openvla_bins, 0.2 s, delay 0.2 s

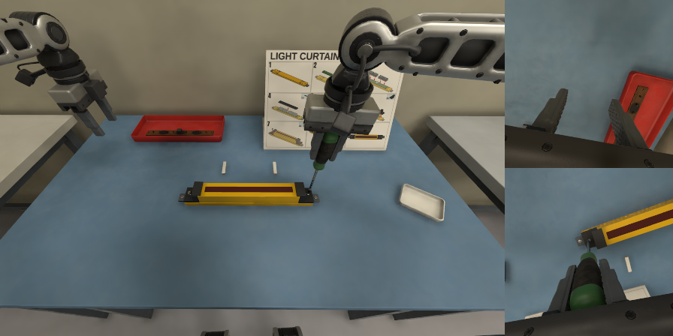R 150 -31 412, 0 66 75, -99 -8 8, 29. L -399 -120 523, 0 66 76, 0 -76 66, 57. Base. Head -2 49. Camera 465, 0 -66 -75

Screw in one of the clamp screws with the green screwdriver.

128 128 128 128 70 62 45 128 128 128 128 128 128 131 128 128 128 128 128
